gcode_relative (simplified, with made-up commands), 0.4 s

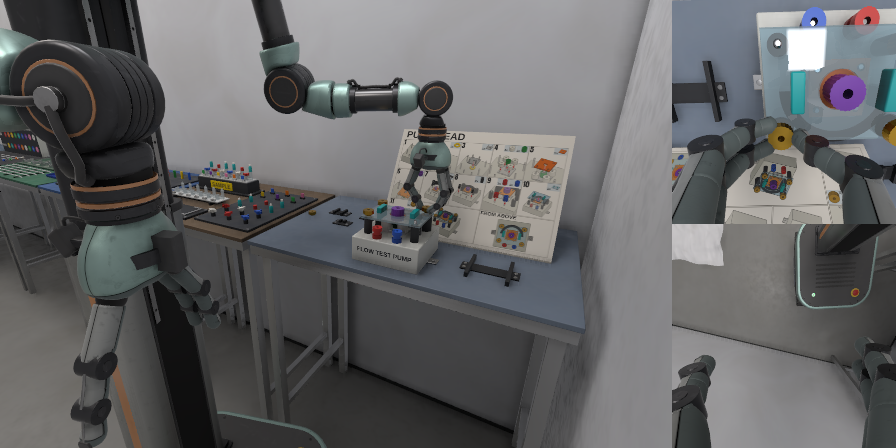R 182 -290 137, 0 0 -100, 0 100 0, 126, tips 0 -75 146, 12 74 147, -12 74 147. L 429 300 121, 0 0 -100, -93 38 0, 13, tips 0 15 144, 12 -15 146, -12 -16 145. Base. Camera 412 -512 374, -22 91 -35, 97 23 -2

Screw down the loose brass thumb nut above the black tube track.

T2 G91 G1 X0.9 Y0.8 Z-1.0 A-0.1 B0.1 C-44.5 S0.0
T2 M100 (thumb) 0.0 11.5 7.2
T2 M100 (index) 0.0 -8.5 4.2
T2 M100 (middle) 0.0 -8.4 3.4
